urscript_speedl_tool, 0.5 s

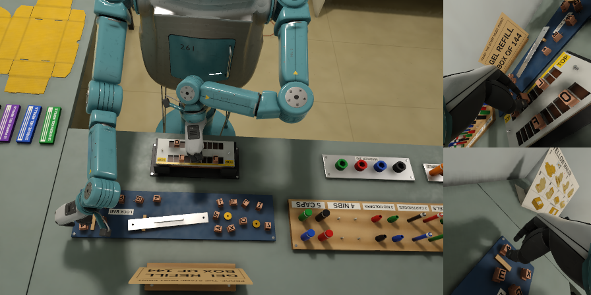R -315 962 232, 0 100 0, -99 0 -11, 14, tips 15 26 125, 15 68 126, 6 43 74. L 17 918 444, 22 97 0, -2 0 100, 5, tips 15 -33 124, 15 -61 125, 7 -45 62. Base. Camera 1017, 9 89 46, 100 -10 0

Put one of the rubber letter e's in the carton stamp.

speedl(in_tool([0.000, 0.000, 0.000, 0.00, 0.00, 0.00]), a=5) # right
rq_move(216) # right
set_thumb([0.000, 0.000, 0.000]) # right
set_index([0.000, 0.000, 0.000]) # right
set_middle([0.000, 0.000, 0.000]) # right
speedl(in_tool([0.004, 0.000, 0.021, 0.00, 0.00, 0.00]), a=5) # left
rq_move(255) # left
set_thumb([0.000, 0.000, 0.000]) # left
set_index([0.000, 0.000, 0.000]) # left
set_middle([0.000, 0.000, 0.000]) # left
set_base([0.000, 0.000, 0.000])
